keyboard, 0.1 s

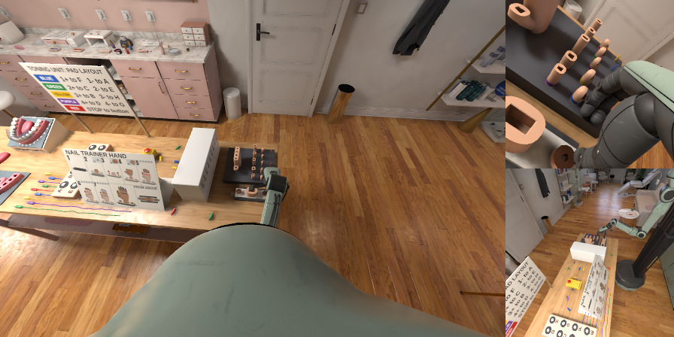R 80 826 474, 0 100 2, 5 -2 100, 44, tips 15 23 148, 31 86 150, 9 85 150, -14 48 79. Base. Head -6 55. Camera 1722, 0 82 57, 100 0 0

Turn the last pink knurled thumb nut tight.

> d2 s5 thumb 1 1 0
